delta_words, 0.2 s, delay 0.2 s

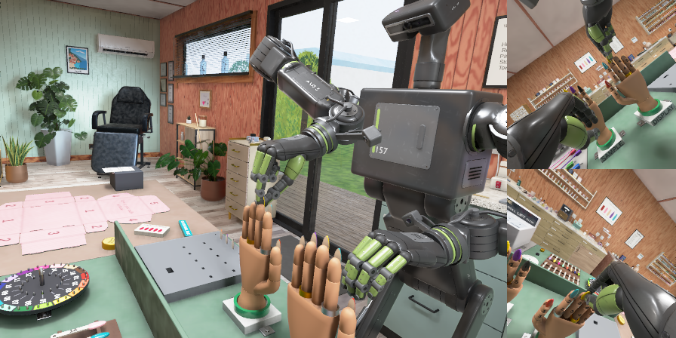R 27 170 552, -37 90 -21, -82 -43 -37, 0, tips 14 42 123, 16 53 125, 7 46 63, -10 43 56, -22 42 51. L 174 278 465, -63 75 -20, 71 66 24, 8, tips 15 -36 124, 21 -58 125, 4 -58 125, -12 -58 122, -28 -60 109. Camera 1218, 1 21 98, 100 -6 0

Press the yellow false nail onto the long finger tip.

R down 11 away 1t505518493i504478490m500500500r500500500l500500500 L right 0 tipaway 0 close 1t500500500i500500500m500500501
